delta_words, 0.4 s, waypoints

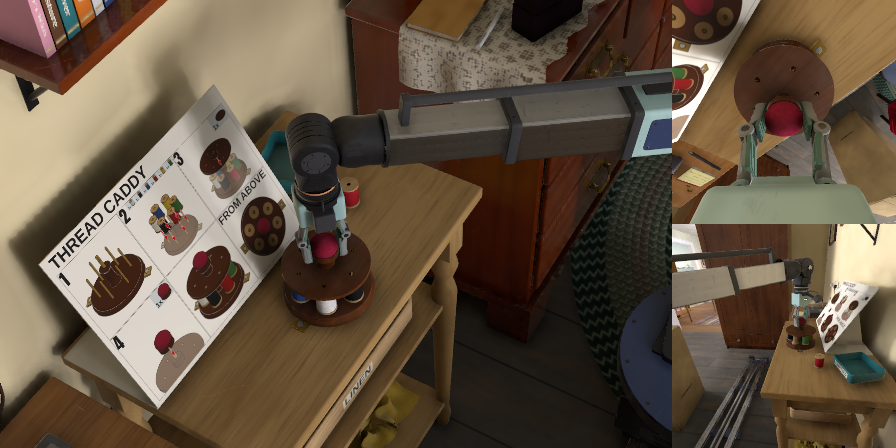R -109 1340 1112, 0 100 0, 97 0 24, 43. Camera 2207, -5 75 65, 100 7 0

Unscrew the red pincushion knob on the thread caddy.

R right 0 ccw 55 close 9
